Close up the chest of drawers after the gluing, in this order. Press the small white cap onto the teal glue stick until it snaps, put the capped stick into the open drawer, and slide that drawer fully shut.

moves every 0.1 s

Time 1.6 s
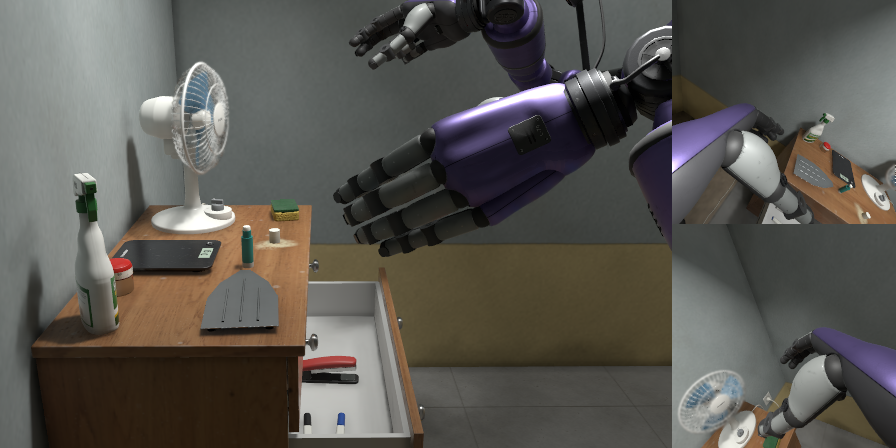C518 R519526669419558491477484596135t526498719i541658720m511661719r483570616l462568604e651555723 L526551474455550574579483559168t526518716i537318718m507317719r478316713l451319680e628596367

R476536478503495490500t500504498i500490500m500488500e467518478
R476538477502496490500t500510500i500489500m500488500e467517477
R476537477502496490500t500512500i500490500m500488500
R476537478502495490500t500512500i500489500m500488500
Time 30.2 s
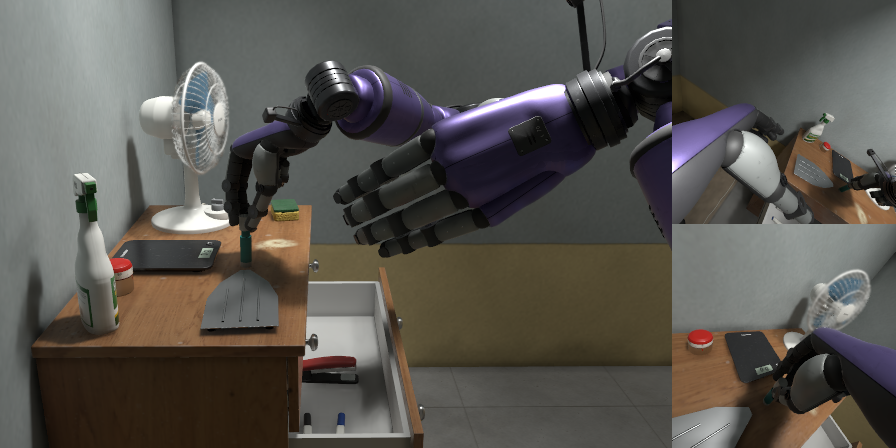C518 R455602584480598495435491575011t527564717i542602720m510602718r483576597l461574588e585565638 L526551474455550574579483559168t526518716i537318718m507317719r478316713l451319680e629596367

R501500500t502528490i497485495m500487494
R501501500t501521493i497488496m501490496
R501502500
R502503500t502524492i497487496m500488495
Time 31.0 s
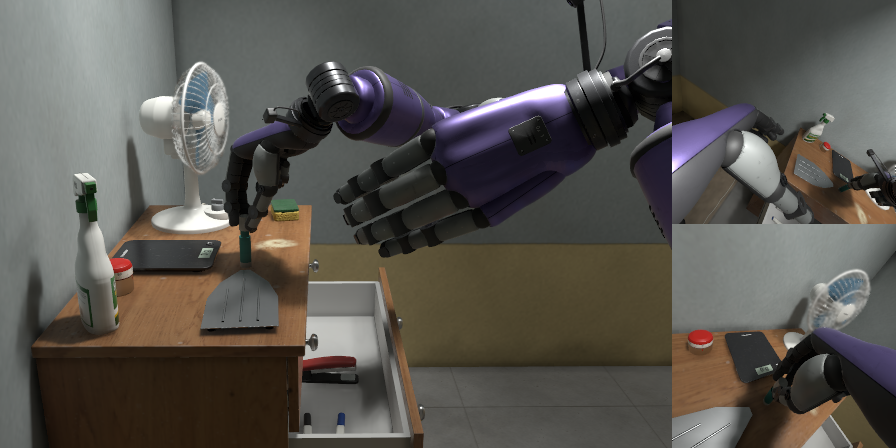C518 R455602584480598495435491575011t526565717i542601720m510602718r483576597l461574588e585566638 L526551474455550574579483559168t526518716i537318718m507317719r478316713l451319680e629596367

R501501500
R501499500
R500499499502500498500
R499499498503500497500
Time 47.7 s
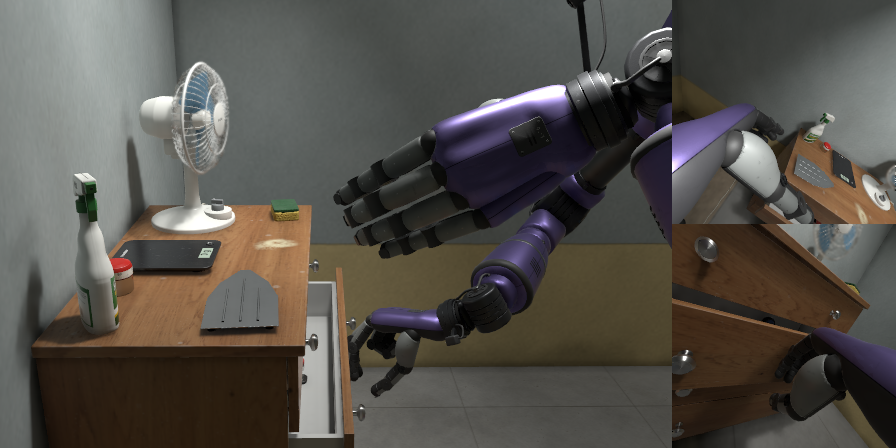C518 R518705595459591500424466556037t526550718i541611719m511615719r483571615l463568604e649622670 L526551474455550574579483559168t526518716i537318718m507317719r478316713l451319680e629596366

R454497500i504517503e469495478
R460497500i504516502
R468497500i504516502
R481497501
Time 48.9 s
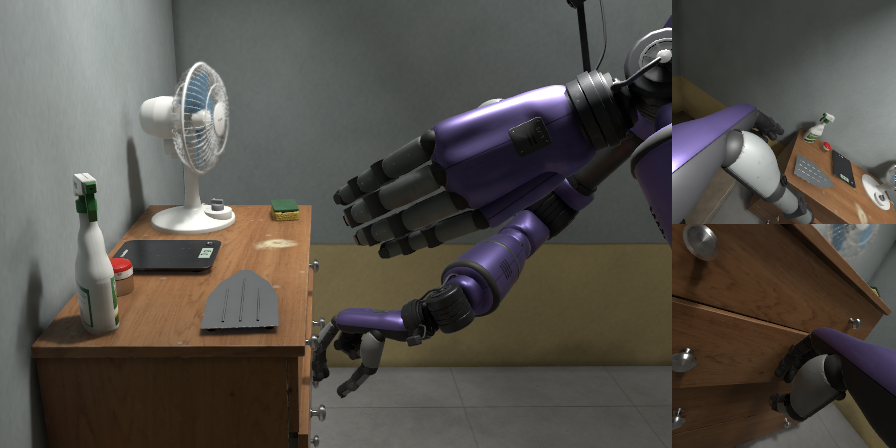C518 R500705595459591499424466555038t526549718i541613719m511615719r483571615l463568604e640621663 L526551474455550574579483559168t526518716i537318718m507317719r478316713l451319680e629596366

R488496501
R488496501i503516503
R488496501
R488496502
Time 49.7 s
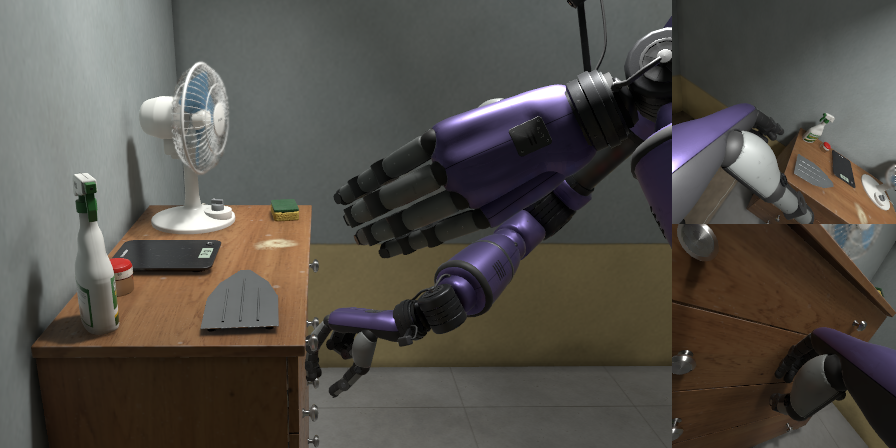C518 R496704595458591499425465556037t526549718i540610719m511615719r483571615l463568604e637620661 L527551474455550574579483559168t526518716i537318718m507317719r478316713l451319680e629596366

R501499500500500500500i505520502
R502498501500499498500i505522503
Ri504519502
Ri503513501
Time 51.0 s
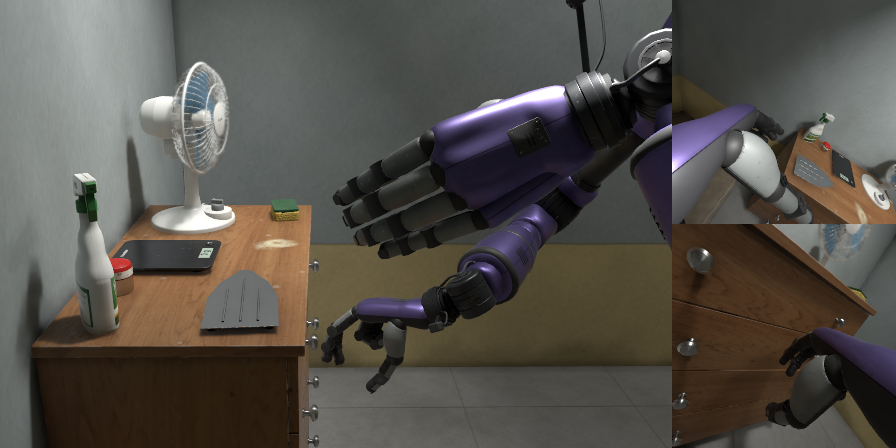C518 R515698595464593499423470556087t526529718i543649718m511635719r483571615l463568604e646620671 L526552474455550574579483559168t526518716i537318718m507317719r478316713l451319680e629596366

R527477500500501487500i499482502e490492505
R520482500501501489500e487492502
R511489501501500493500
hold
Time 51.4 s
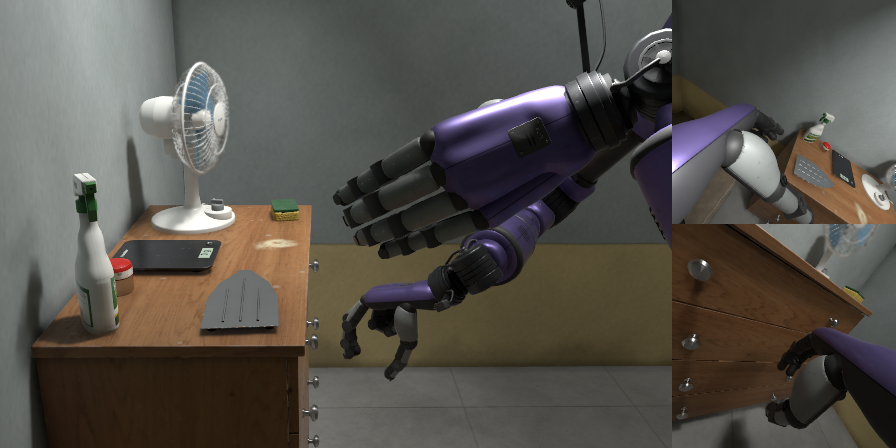C518 R523691595475597500420479557080t526529718i542635720m511635719r483571615l463568604e644617674 L526551474455550574579483559168t526518716i537318718m507317719r478316713l451319680e629596366

R502499501
hold
R501499500
hold
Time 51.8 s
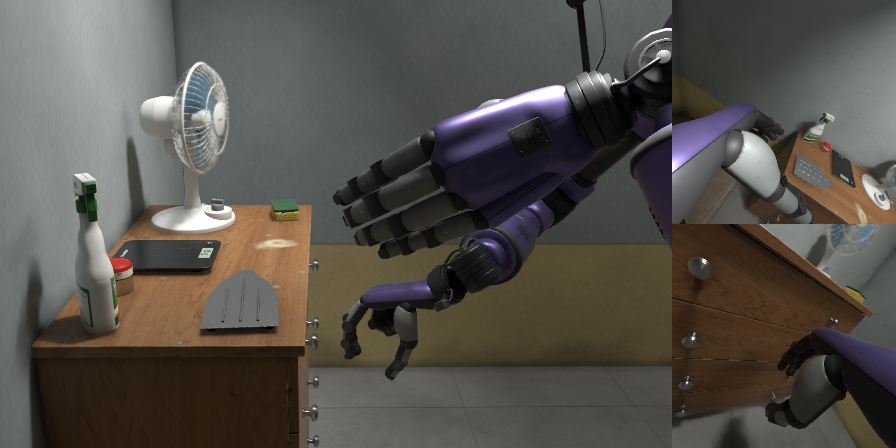C518 R523691595476597500420480557080t526529718i542635720m511635719r483571615l463568604e644617674 L526551474455550574579483559168t526518716i537318718m507317719r478316713l451319680e629596366

hold
hold
hold
hold
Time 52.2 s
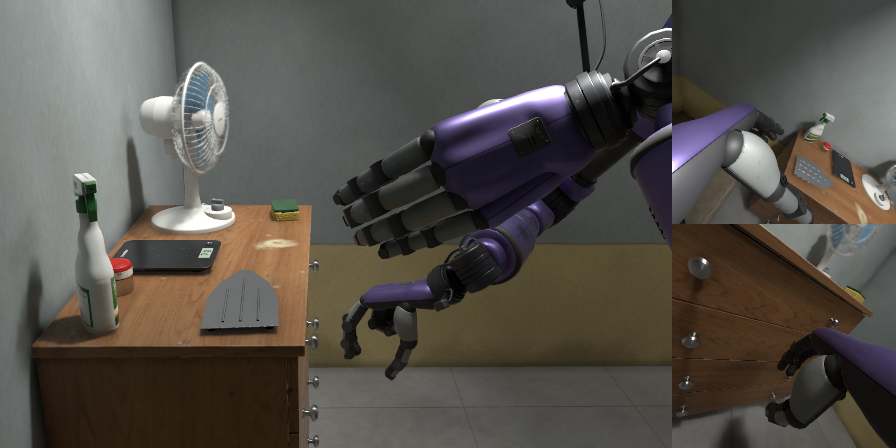C518 R523692595476597500420480556080t526529718i542635720m511635719r483571615l463568604e644617674 L526551474455550574579483559168t526518716i537318718m507317719r478316713l451319680e629596366

done
